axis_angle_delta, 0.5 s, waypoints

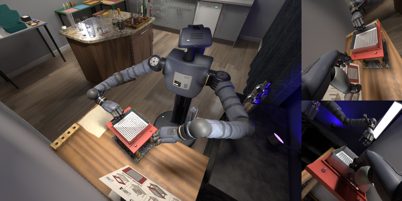R 511 -254 226, 6 50 -86, 1 86 50, 0, tips 16 39 124, 22 55 126, 4 51 125, -13 49 122, -27 51 110. L 571 70 313, 2 -8 -100, -25 96 -9, 68, tips 15 -5 124, 21 -88 125, 4 -89 125, -12 -89 122, -27 -90 109. Base. Camera 860 159 950, -57 -32 -75, -46 89 -2

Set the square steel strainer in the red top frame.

right position: 0.1 -0.2 -0.7; rotation: 0.95 0.31 0.00 2.8; thumb: -0.2 2.1 -0.9; index: -0.2 -1.3 -0.5; middle: 0.0 -0.5 -0.3; ring: 0.1 -0.2 -0.1; little: 0.1 -0.2 -0.1
left position: 0.0 0.0 0.0; gripper: 6.8; thumb: 0.0 0.0 0.0; index: 0.0 0.0 0.0; middle: 0.0 0.0 0.0; ring: 0.0 0.0 0.0; little: 0.0 -0.1 0.0
base: 0.0 0.0 0.0
